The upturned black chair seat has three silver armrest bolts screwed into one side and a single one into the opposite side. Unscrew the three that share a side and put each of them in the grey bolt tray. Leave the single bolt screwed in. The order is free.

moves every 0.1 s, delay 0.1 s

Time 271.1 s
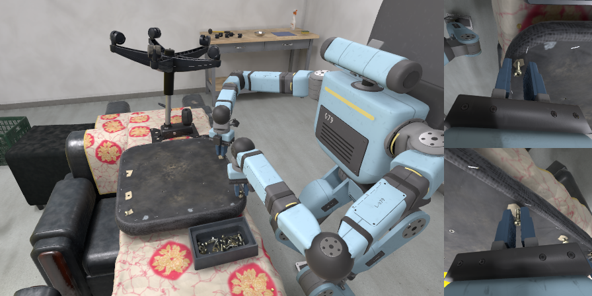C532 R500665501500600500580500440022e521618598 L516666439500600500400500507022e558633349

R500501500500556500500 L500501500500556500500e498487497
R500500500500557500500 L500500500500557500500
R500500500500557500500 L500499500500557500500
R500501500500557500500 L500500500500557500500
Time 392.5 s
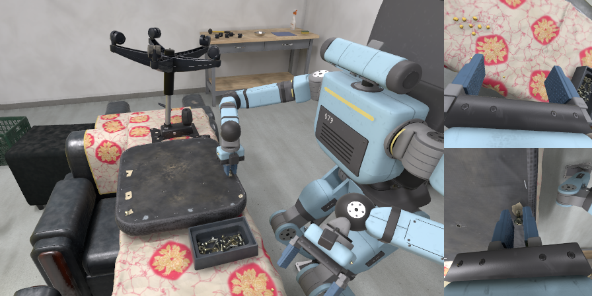C532 R508666469500600500597500525012e512634568 L537632331438564455442500581094e652605301

hold
R500501500500496500500
R500501500500475500500
R500501500500452500500e498489501
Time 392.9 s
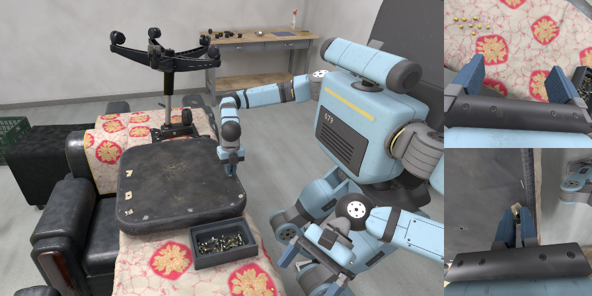C532 R508666469500600500592500539012e512633568 L537633331438564455442500581094e652605301

R500501500500444500500
R500501500500443500500
R500501500500442500500
R500501500500442500500
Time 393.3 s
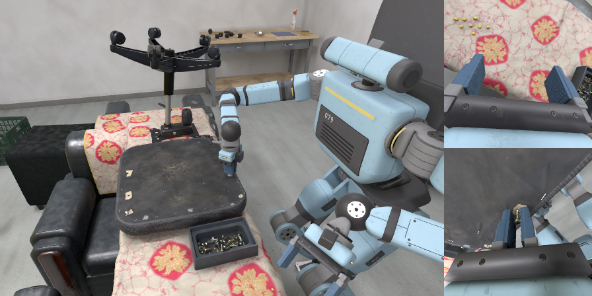C532 R508666469500600500528500596012e511628569 L537633331438564455442500581094e652604301

R500501500500443500500
R500501500500442500500
R500501500500442500500
R500501500500442500500
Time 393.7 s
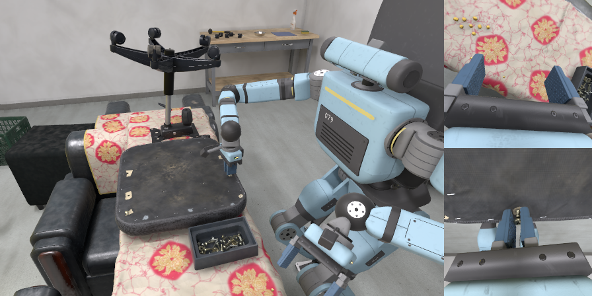C532 R508666469500600500442500582012e510625569 L537633331438564455442500581094e652604301

R500501500500443500500
R500501500500443500500
R500501500500442500500e498489500
R500501500500442500500
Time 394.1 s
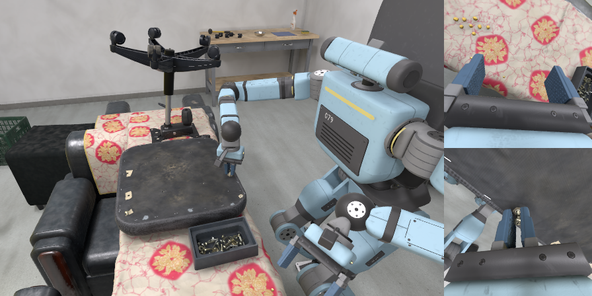C532 R508666469500600500400500506012e510621569 L537632331438564455442500581094e652605301

R500501500500442500500
R500501500500442500500
R500501500500442500500
R500501500500442500500
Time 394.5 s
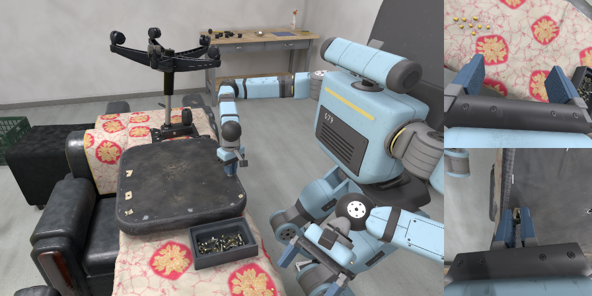C532 R508666469500600500433500426012e509618569 L537632331438564455442500581094e652605301

R500500500500442499500
R500500500500443499500
R500500500500443500500
R500499500500442500500
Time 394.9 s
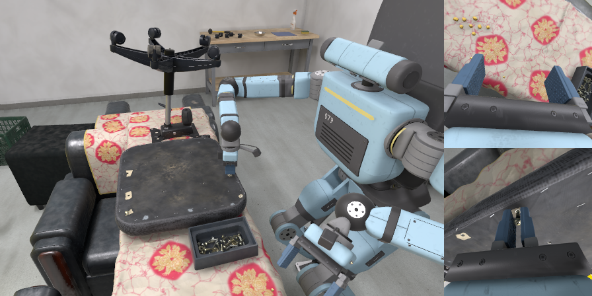C532 R508666469500600500516500401012e509616569 L537633331438564455442500581094e652605301

R500499500500442500500
R500499500500442500500e499491499
R500499500500442500500
R500498500500446500500
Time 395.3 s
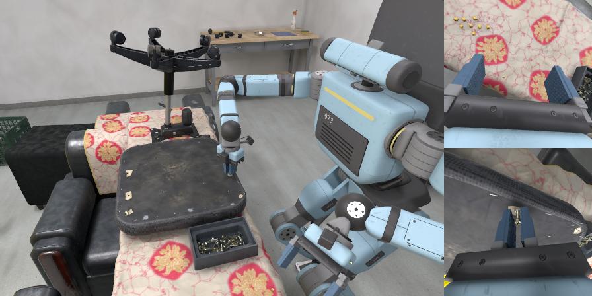C532 R508666469500600500587500451012e509613569 L537633331438564455442500581094e652605301

R500498500500468500500
R500498500500489500500
hold
hold
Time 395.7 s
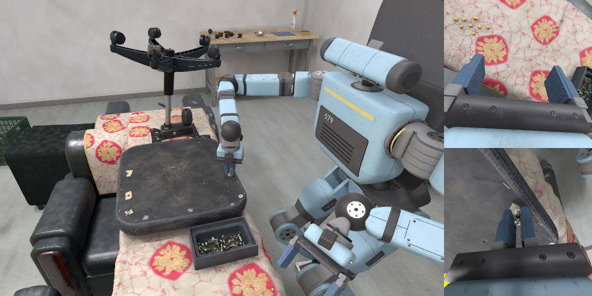C532 R508666469500600500598500479012e509613569 L537633331438564455442500581094e652605301

R500500500500505500510
R500500500500512500500
R500501500500530500500
R500501500500548500500
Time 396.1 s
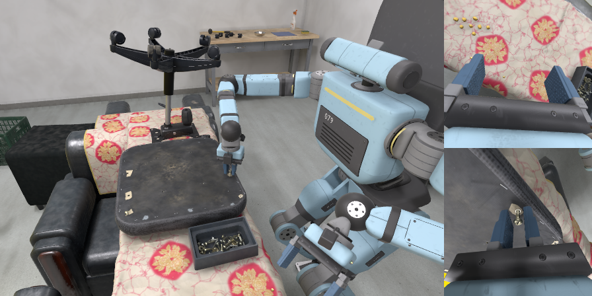C532 R508666469500600500590500456022e509614569 L537632331438564455442500581094e652605301

R500501500500555500500
R500501500500556500500
R500500500500557500500
R500500500500557500500
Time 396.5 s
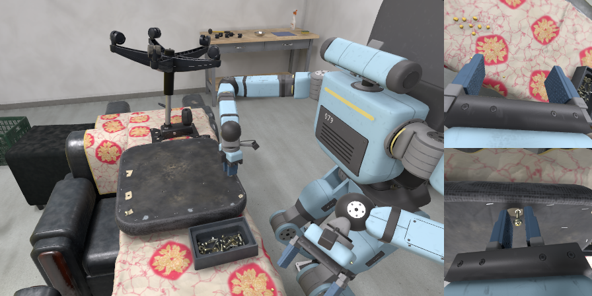C532 R508666469500600500525500403022e509616569 L537633331438564455442500581094e652605301

R500500500500557500500e500501499
R500500500500557500500
R500500500500557500500
R500500500500557500500
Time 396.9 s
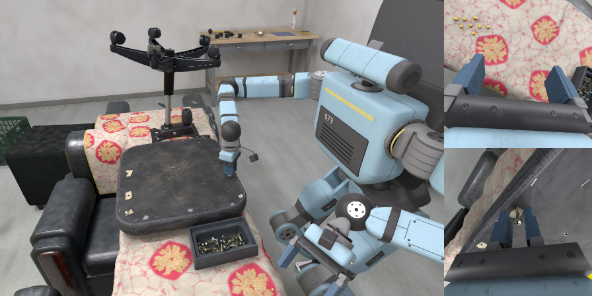C532 R508666469500600500440500420022e509618569 L537633331438564455442500581094e652605301

R500500500500557500500
R500500500500557500500
R500500500500557500500
R500500500500557500500
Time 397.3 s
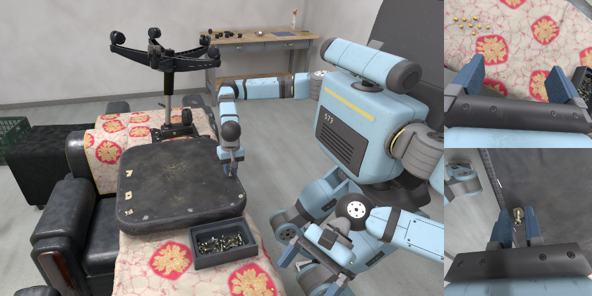C532 R508666469500600500400500495022e510621569 L537633331438564455442500581094e652605301

R500500500500557500500
R500500500500557500500
R500500500500557500500
R500501500501557500500
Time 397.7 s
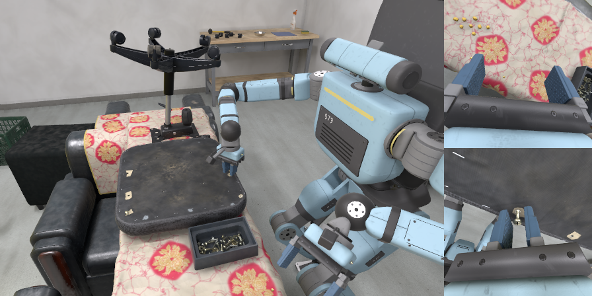C532 R507666469500600500434500575022e510624569 L537633331438564455442500581094e652605301

R500500500501557500500
R500500500500557500500
R500501500500557500500
R500500500500557500500e502506499
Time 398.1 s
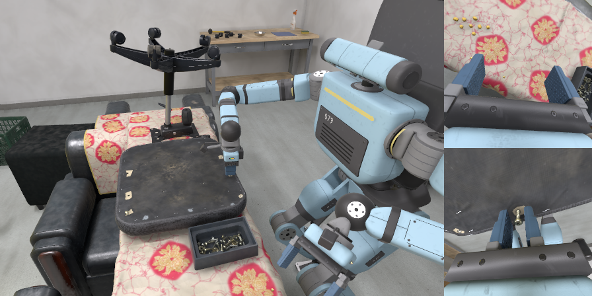C532 R507666469500600500516500599022e511628569 L537633331438564455442500581094e652605301

R500500500500557500500
R500500500500556500500
R500500500500556500500
R500500500501553500479
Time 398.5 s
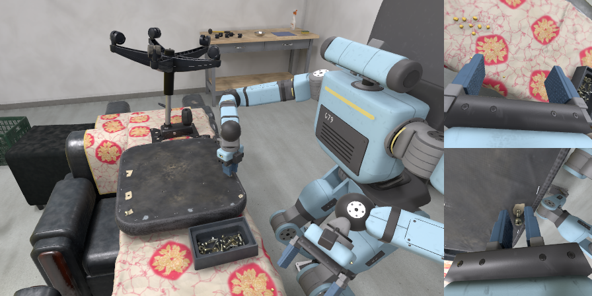C532 R507666469500600500586500551022e512632568 L537633331438564455442500581094e652604301

R500500500500533500500
R501501500500511500500
hold
R500500500
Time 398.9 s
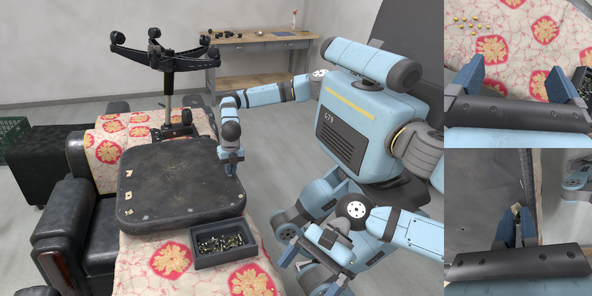C532 R508666469500600500597500523012e512634568 L537633331438564455442500581094e652604301

hold
R500500500500495500500
R500500500500475500500
R500500500500453500500
R500500500500444500500
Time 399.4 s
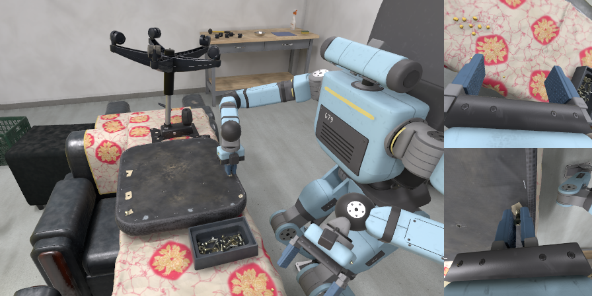C532 R508666469500600500587500549012e512632568 L537633331438564455442500581094e652604301

R500500500500443500500e497487501
R500500500500443500500
R500500500500443500500
R499500500500442500500
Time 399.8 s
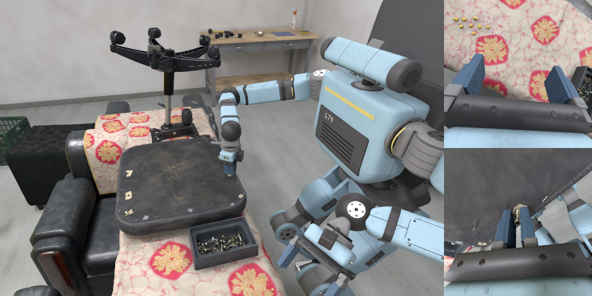C532 R508666469500600500517500598011e511627569 L537633331438564455442500581094e652604301

R499500500500442500500
R500500500500442500500
R500500500500442500500
R500500500500442500500
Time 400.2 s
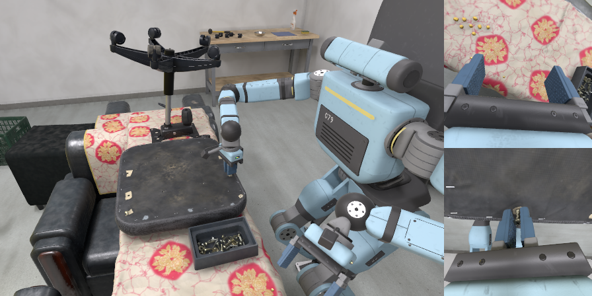C532 R508666469500600500433500575011e510623569 L537633331438564455442500581094e652604301

R500500500500442500500
R500500500500443500500
R500500500500443500500
R500500500500442500500
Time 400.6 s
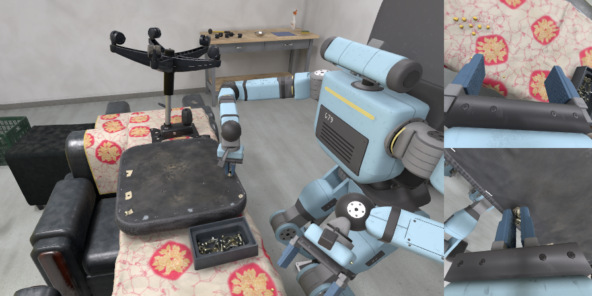C532 R508666469500600500400500495011e510621569 L537633331438564455442500581094e652604301

R500500500500442500500
R500500500500442500500
R500500500500443500500e499492500
R500500500500443500500
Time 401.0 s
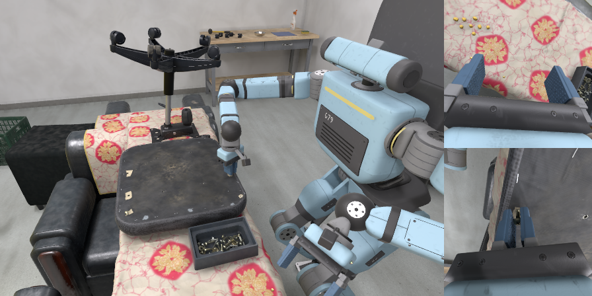C532 R508666469500600500442500419011e509618569 L537633331438564455442500581094e652604301

R500499500500442500500
R500499500500442500500
R500499500500442500500
R500499500500442500500
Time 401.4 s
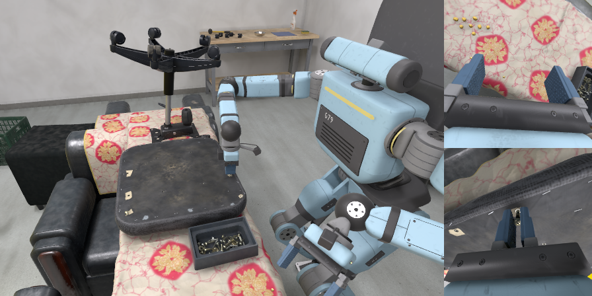C532 R508666469500600500527500404011e509615569 L537633331438564455442500581094e652604301

R500498500500442500500
R500498500500443500500
R500498500500447500500
R500498500500467501500
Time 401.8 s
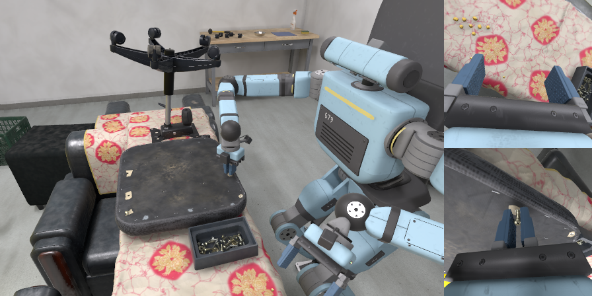C532 R508666469501600500592499460011e509614569 L537633331438564455442500581094e652604301

R500498500500489501500
hold
hold
R500499500500504500510
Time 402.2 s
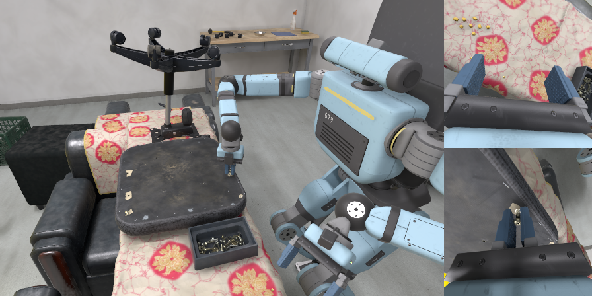C532 R508666469500600500598500479011e509614569 L537633331438564455442500581094e652604301

R500500500500511500500e500498501
R500500500500530500500
R500501500500548500500
R500501500500556500500
